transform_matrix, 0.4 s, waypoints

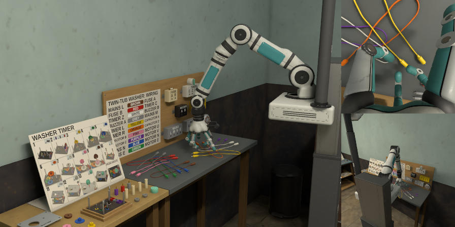R 547 97 40, -5 -5 -100, 73 67 -7, 38, tips 0 -27 132, 113 -36 129, 16 22 133, -16 22 133, -113 -36 129. Base. Camera -255 2130 721, 42 -88 -22, -90 -43 0
matrix: -0.677 0.735 -0.049 0.547 0.736 0.675 -0.050 0.097 -0.004 -0.070 -0.998 0.040; gripper: 0.038; thumb: 0.000 -0.027 0.132; index: 0.113 -0.036 0.129; middle: 0.016 0.022 0.133; ring: -0.016 0.022 0.133; little: -0.113 -0.036 0.129
base: 0.000 0.000 0.000

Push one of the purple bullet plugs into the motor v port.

matrix: -0.584 0.810 -0.057 0.546 0.811 0.583 -0.046 0.099 -0.004 -0.073 -0.997 0.026; gripper: 0.039; index: 0.112 -0.037 0.129; middle: 0.016 0.023 0.132; ring: -0.016 0.023 0.133; little: -0.112 -0.037 0.129
